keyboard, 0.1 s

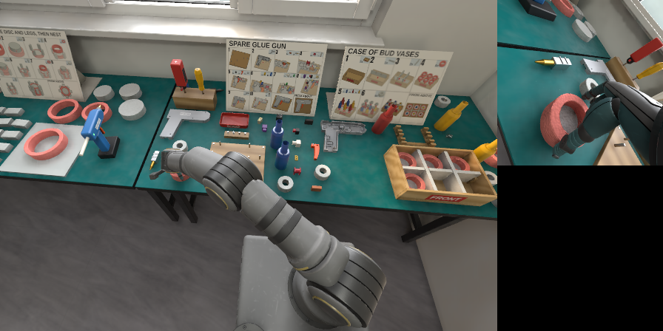R -265 731 461, 0 100 0, -32 0 95, 61, tips 13 -11 103, 13 89 104, 5 37 62. Base. Head 4 57. Camera 770, 0 84 54, 100 0 0

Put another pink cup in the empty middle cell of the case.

> f1 x1
